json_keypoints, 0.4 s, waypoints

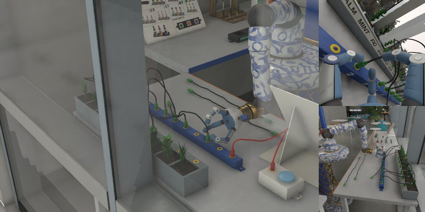R 628 158 72, 98 -15 -14, -6 -86 50, 43, tips 0 -28 133, 30 16 131, -22 13 133. Base. Camera 1644 1354 1013, -50 -73 -47, -81 59 -5
{"arm": {"points": [511.0, 175.9, 89.0, 630.4, 185.0, 56.6, 626.5, 130.7, 87.8], "thumb": [0.0, -27.7, 132.6], "index": [30.5, 16.3, 130.7], "middle": [-22.2, 13.1, 132.6]}, "base": [0.0, 0.0, 0.000]}

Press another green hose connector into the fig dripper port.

{"arm": {"points": [502.2, 177.4, 91.0, 621.4, 183.7, 60.1, 617.9, 134.9, 88.3], "thumb": [0.0, -26.9, 132.4], "index": [22.5, 13.3, 132.7], "middle": [-22.5, 13.4, 132.6]}, "base": [-0.1, 0.1, 0.000]}
